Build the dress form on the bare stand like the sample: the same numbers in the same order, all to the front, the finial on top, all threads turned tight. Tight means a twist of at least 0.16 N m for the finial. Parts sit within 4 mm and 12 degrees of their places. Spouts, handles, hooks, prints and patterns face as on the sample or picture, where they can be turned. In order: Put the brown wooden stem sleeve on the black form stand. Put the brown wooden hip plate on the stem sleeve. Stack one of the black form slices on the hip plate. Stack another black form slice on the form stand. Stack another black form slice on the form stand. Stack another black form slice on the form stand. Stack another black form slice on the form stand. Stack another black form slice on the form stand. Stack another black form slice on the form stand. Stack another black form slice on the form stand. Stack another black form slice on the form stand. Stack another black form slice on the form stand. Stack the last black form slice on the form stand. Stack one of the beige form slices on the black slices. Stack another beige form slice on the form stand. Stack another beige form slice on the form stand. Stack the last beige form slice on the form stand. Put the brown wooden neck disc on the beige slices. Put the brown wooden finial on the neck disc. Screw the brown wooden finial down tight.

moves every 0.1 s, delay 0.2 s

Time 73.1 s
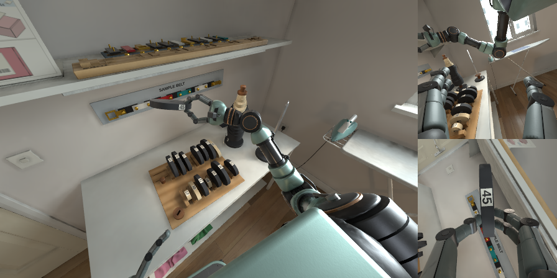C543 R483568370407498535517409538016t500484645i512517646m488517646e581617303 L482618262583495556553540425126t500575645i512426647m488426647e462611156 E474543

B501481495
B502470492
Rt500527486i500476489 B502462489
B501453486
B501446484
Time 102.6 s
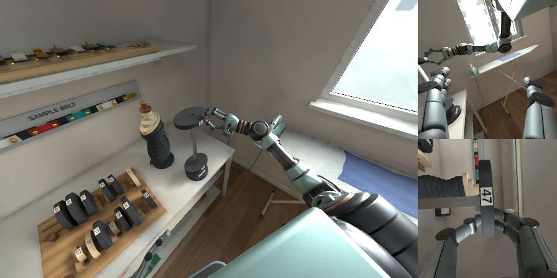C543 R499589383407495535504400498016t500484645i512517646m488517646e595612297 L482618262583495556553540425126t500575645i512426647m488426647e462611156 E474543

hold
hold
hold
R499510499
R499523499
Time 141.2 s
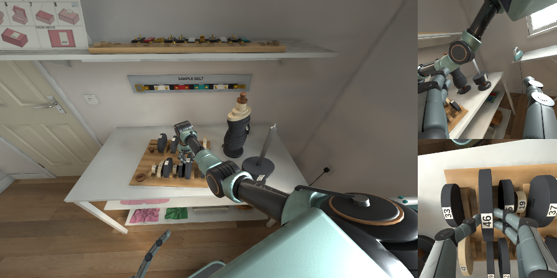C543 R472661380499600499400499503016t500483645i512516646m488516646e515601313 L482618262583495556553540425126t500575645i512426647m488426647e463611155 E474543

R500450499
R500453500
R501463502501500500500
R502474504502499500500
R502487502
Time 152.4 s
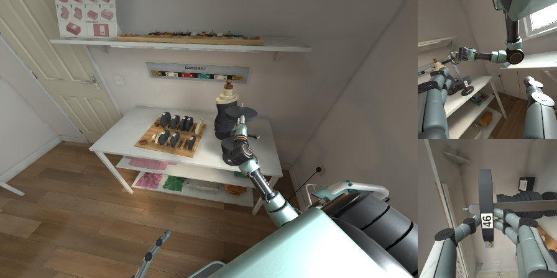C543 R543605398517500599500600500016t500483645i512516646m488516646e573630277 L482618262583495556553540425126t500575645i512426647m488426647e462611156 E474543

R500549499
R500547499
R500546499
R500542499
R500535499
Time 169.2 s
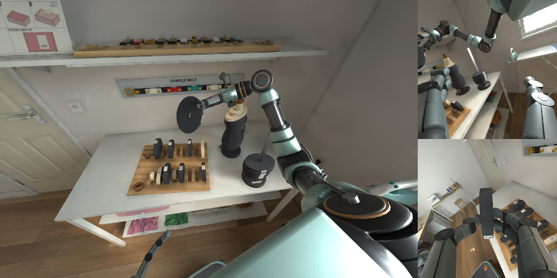C543 R494570377409540504522542588016t500483645i512515647m488515646e579599320 L482618262583495556553540425126t500575645i512426647m488426647e460611156 E474543

B497506422
B497506424
B497506429
B497505436
B498504445
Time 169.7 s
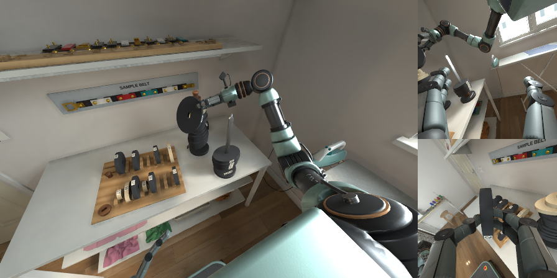C543 R494570377409540504522542588016t500483645i512515647m488515646e577599323 L482618262583495556553540425126t500575645i512426647m488426647e462611156 E474543

B498503454
B498502467
B499502478
hold
hold
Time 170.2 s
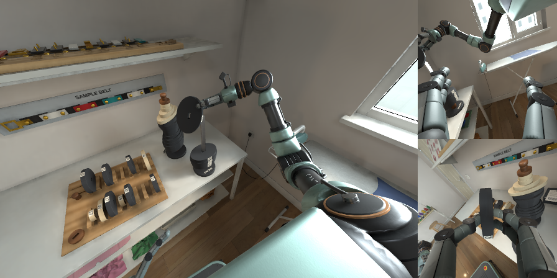C543 R494570377409540504522542588016t500483645i512515647m488515646e577599323 L482618262583495556553540425126t500575645i512426647m488426647e462611156 E474543

hold
hold
hold
hold
R500498498497501502500
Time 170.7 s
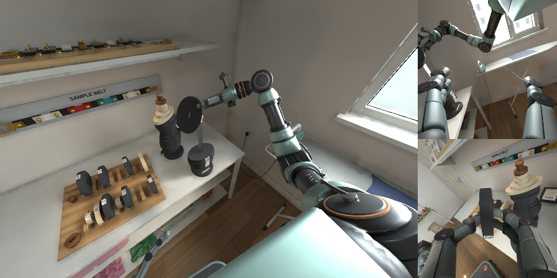C543 R494570377409540504522542588016t500483645i512515647m488515646e577599323 L482618262583495556553540425126t500575645i512426647m488426647e463611156 E474543

R501497497493502504500
R502497497489504505500
R502497497486504506500
R503496498484505508500
R503496500484506508500
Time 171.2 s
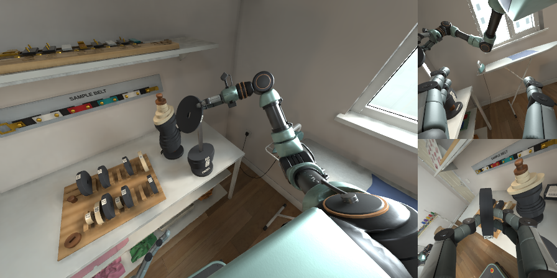C543 R495570377407537503523548585016t500483645i512515647m488515646e579599322 L482618262583495556553540425126t500575645i512426647m488426647e463611156 E474543

R504497501484506508500
R504498501484505508500
R505498503484506508500
R505499505483506509500
R506499506483507509500
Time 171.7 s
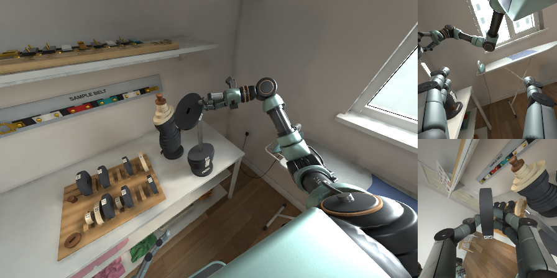C543 R496568377403524504521575562016t500483645i512515647m488515646e585600319 L482618262583495556553540425126t500575645i512426647m488426647e462611156 E474543

R506500507484507508500
R507501508484507508500
R508502510484507508500
R509504512485508508500
R509505513485509508500
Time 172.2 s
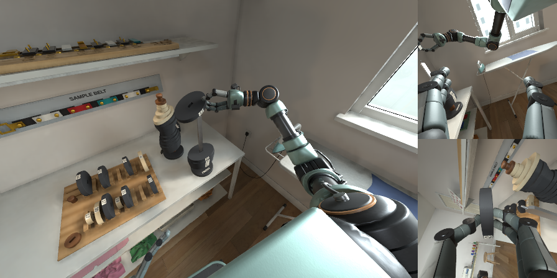C543 R500568382401511510514593534016t500483645i512515647m488515646e590600315 L482618262583495556553540425126t500575645i512426647m488426647e462611156 E474543

R510506513486509508500
R511506512487509507500
R509506510490507506500
R506504506494505504500
R503502503497503502500
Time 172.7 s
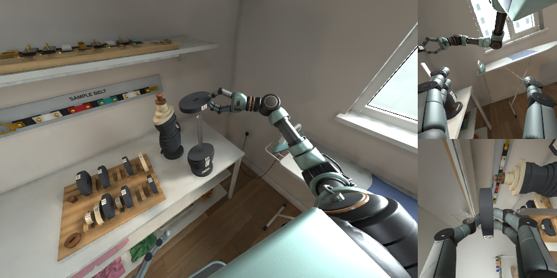C543 R505572390403502524503600506016t500483645i512515646m488515646e596601310 L482618262583495556553540425126t500575645i512426647m488426647e462611156 E474543

hold
hold
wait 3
R499498497
hold
R499498497
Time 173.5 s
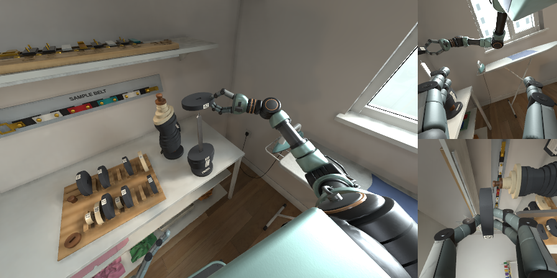C543 R507573392404500529500600500016t500483645i512515646m488515646e597601309 L482618262583495556553540425126t500575645i512426647m488426647e462611156 E474543

R499498498
hold
R500500499
R500509498
R499518497499501500500
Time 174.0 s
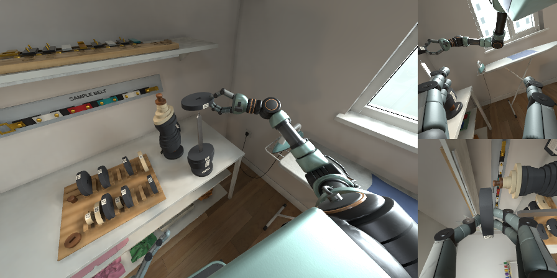C543 R507573392404500529500600500016t500483645i512515646m488515646e597601309 L482618262583495556553540425126t500575645i512426647m488426647e462611156 E474543

R499521497
R499519498
R499511498500500499500
R499503498
hold
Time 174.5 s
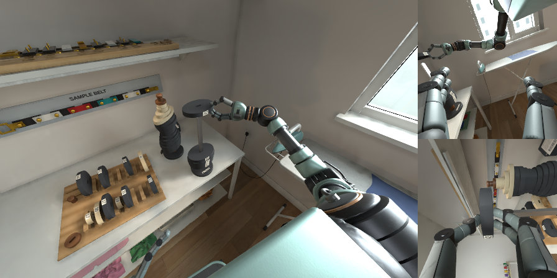C543 R507582391404500530500600499016t500483645i512515646m488515646e597604306 L482618262583495556553540425126t500575645i512426647m488426647e462611156 E474543

hold
R500500499500501501500
R501502499
R500506498
R500509498
R499510499
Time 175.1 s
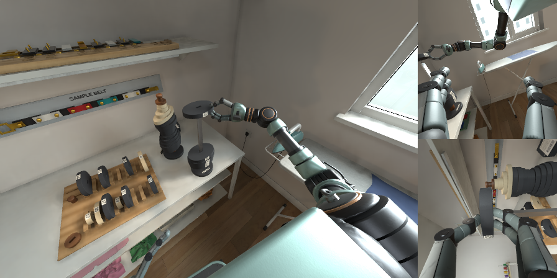C543 R507583391405500530500600499016t500483645i512515646m488515646e597604305 L482618262583495556553540425126t500575645i512426647m488426647e462611156 E474543

R499509499
R500508499
R500507498
R500506498
R499505498
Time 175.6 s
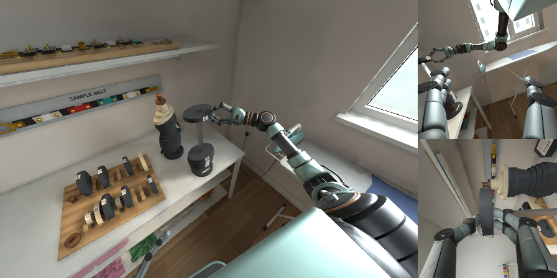C543 R507589391405500530500600499016t500483645i512515646m488515646e596606304 L482618262583495556553540425126t500575645i512426647m488426647e462611156 E474543

R499503498
hold
R500499499
hold
R500500499
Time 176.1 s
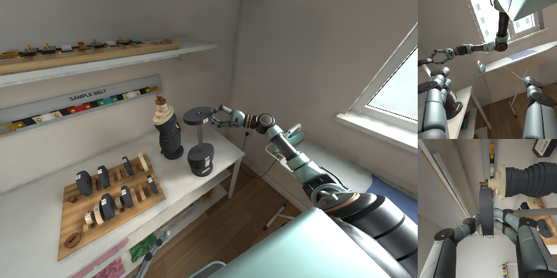C543 R507591391405500530500600499016t500483645i512515646m488515646e596608303 L482618262583495556553540425126t500575645i512426647m488426647e462611156 E474543

R500508498
R499518498
R499530498
R499537499
R500542499
R500543499t500526487m500477488
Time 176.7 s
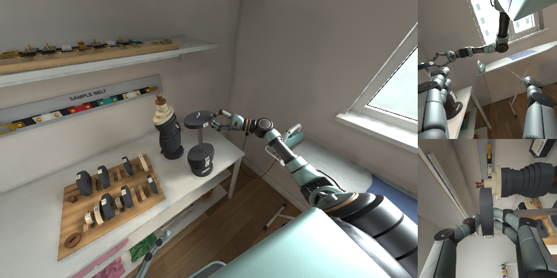C543 R507599391405500530500600499016t500483645i512515646m488515646e593610301 L482618262583495556553540425126t500575645i512426647m488426647e462611156 E474543

R500545498
R499545498
R499544499
R499541499
R500535499
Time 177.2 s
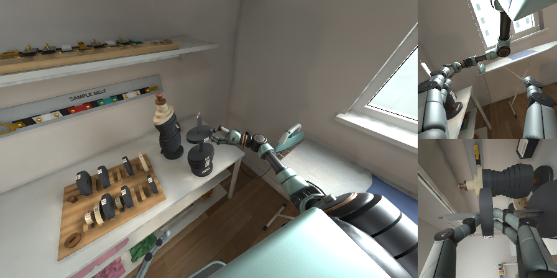C543 R507623391405500530500600499016t500483645i512515646m488515646e585618297 L482618262583495556553540425126t500575645i512426647m488426647e462611156 E474543

R500529498
R500521498
R500514499
R500506499
hold
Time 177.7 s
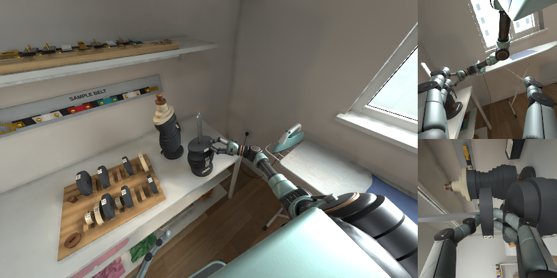C543 R507641391405500530500600499016t500483645i512515646m488515646e578621298 L482618262583495556553540425126t500575645i512426647m488426647e462611156 E474543

hold
hold
hold
R500499500
hold
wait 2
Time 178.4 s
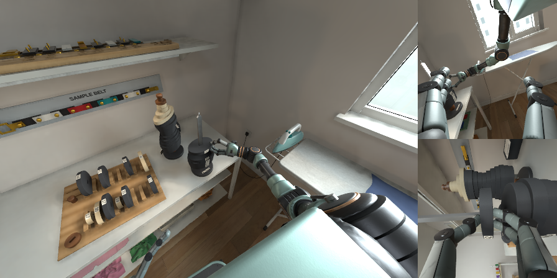C543 R507643391405500530500600499016t500483645i512515646m488515646e577621298 L482618262583495556553540425126t500575645i512426647m488426647e462611156 E474543

R500498499t500514495i500488496m500488496
R501498499t500499500i500499500m500499500
R504500498t500499500i500501500m500501500
R508504496t500498500i500503500m500503500
R510506496t500498500i500504500m500504500
R510507496
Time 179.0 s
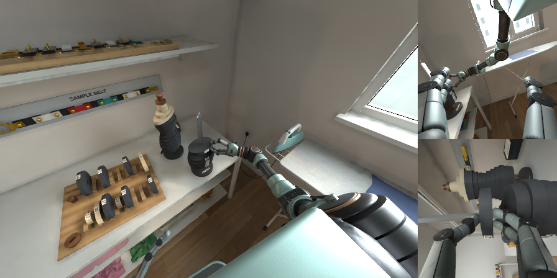C543 R507643391405500530500600499019t500480645i512516647m488516646e577621298 L482618262583495556553540425126t500575645i512426647m488426647e462611156 E474543

R508507496
R507507496t500500499
R507507497
R507507496t500499500i500502500m500501500
R512503495m500502500
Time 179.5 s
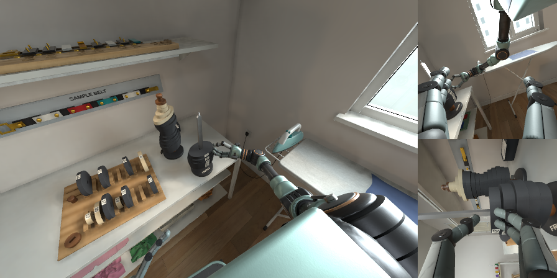C543 R512647390405500530500600499025t500478645i512520647m488520646e578621298 L482618262583495556553540425126t500575645i512426647m488426647e462611156 E474543

R520497492
R526490489t500499500
R525484485501497500500t500499500
R509474480503492498500
R490465474504486497500
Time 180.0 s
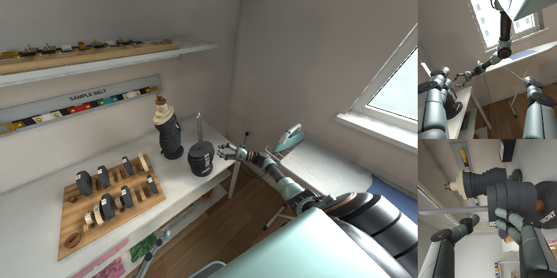C543 R519648388405500530500600499027t500477645i512522647m488522647e585619295 L482618262583495556553540425126t500575645i512426647m488426647e462611156 E474543

R475465470504483495500
R470469469505483493500
R471477471506485491500
R474482474506487490500
R480489480505491491500
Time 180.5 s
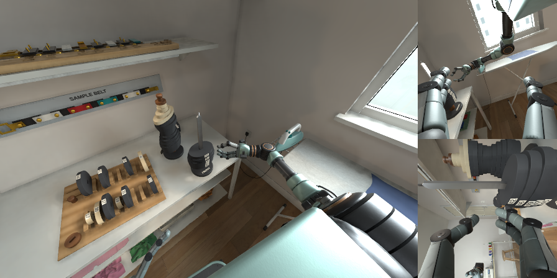C543 R515633373401507508507600506028t500477645i512522647m488522647e594615293 L482618262583495556553540425126t500575645i512426647m488426647e462611156 E474543

R487494487503495494500
R494497494502497497500
hold
hold
hold
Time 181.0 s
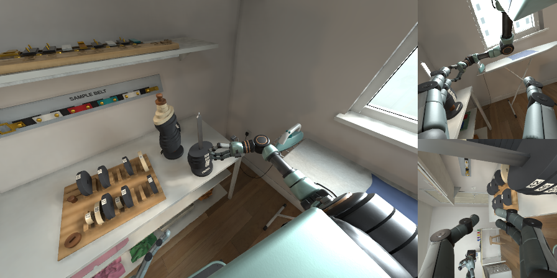C543 R506628364402520494519597516028t500477645i512522647m488522647e593615294 L482618262583495556553540425126t500575645i512426647m488426647e462611156 E474543

hold
R499499499 B499503503
B495511512
B490523524
B485535536
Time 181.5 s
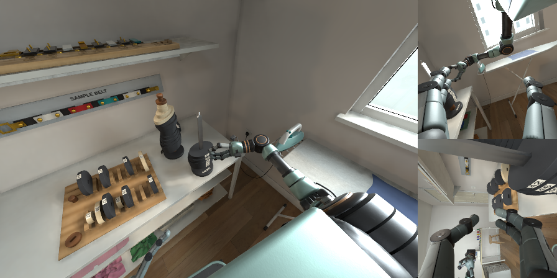C543 R506628364402520494519597516028t500477645i512522647m488522647e592616294 L482618262583495556553540425126t500575645i512426647m488426647e462611156 E474543

B480546547
B476553555
B474556559
B473558561
B474556560
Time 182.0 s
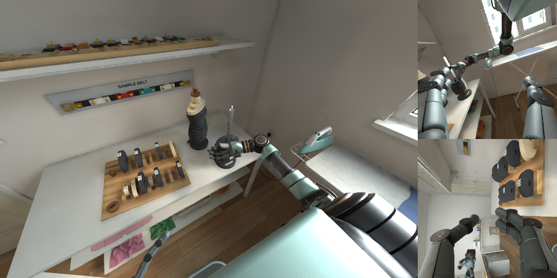C543 R506628364402520494519597516028t500477645i512522647m488522647e597616294 L482618261583494556553540425126t500575645i512426647m488426647e462611158 E474543

B476552557
B478547551
B482540542
B488528529
B494515517
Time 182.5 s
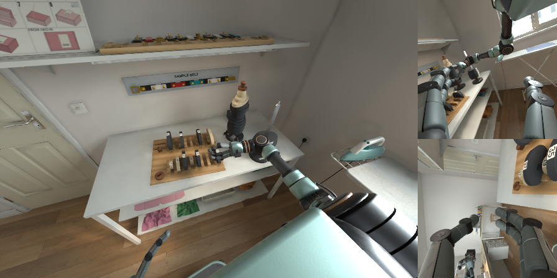C543 R506628365402520494519597516028t500477645i512522647m488522647e593616294 L482618262583495556553540425126t500575645i512426647m488426647e463611156 E474543

hold
hold
hold
hold
hold
